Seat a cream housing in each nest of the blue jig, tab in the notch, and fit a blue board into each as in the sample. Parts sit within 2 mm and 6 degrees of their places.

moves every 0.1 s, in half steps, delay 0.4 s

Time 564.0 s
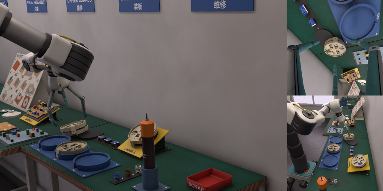C513 R417613676511592537405499531123t500432699i558534700m442534700e445542565

hold
R498506511488500498500
R497514521473502494500
R494522539452504492500
R494530548440504490500
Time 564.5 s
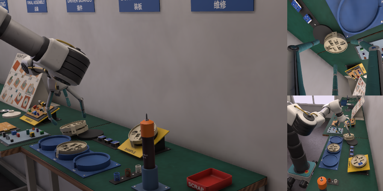C513 R416613680512590541407495538123t500432699i558534700m442534700e441545566

R492534550438504490500
R493538544444504491500e377444650
R498538527461504494500e400458604
R504536512
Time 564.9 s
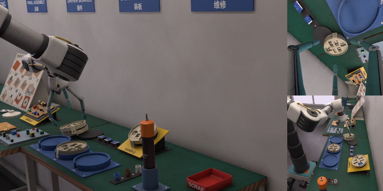C513 R416615682514594533408500538123t500432699i558534700m442534700e438542576

R508526499493502497500
R505514495
hold
hold
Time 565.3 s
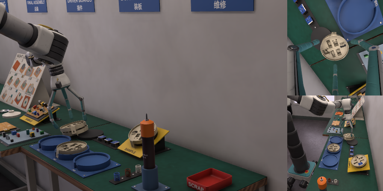C513 R416623688519598495409519537123t500432699i558534700m442534700e419533602

hold
hold
hold
Rt500506500i496498500m504497500
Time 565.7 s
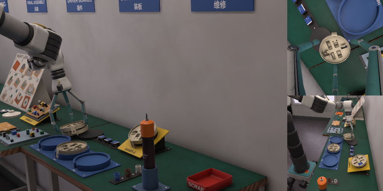C513 R417626688520598492409521537123t500432699i558534700m442534700e415533605

Rt500512500i491495500m509495500
Rt500511500i490494500m510494500
Rt500505500i494496500m506496500
Rt500509500i489493500m511493500
Rt500514500i483490499m517490499
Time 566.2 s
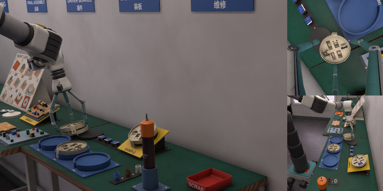C513 R417626688520598492410521537120t500434699i557533700m443533700e415533605

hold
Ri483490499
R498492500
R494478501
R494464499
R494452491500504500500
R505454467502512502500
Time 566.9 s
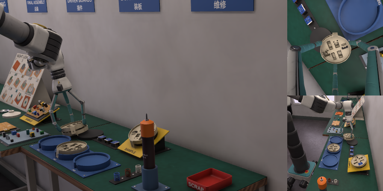C513 R417626688520598492410521537104t500443699i551530699m449530699e415533605

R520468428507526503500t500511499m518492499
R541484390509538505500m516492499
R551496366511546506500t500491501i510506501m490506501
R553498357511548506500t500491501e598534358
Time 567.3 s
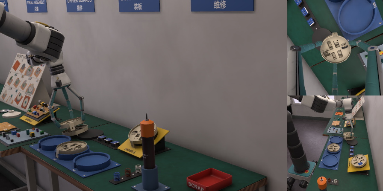C513 R416621687520598492410521538104t500443699i552530699m448529699e418532604

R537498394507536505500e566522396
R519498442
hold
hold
